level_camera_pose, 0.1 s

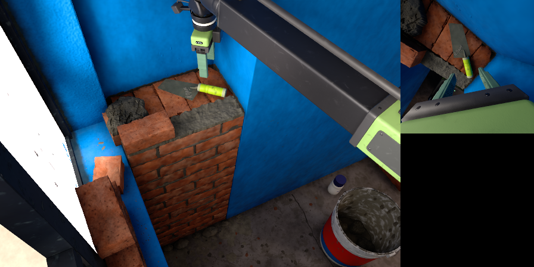R 24 761 751, 7 100 -2, 27 0 96, 65. Camera 944, 0 83 55, 100 -1 0
R506690438507600498527500596065

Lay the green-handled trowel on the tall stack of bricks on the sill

R506697438
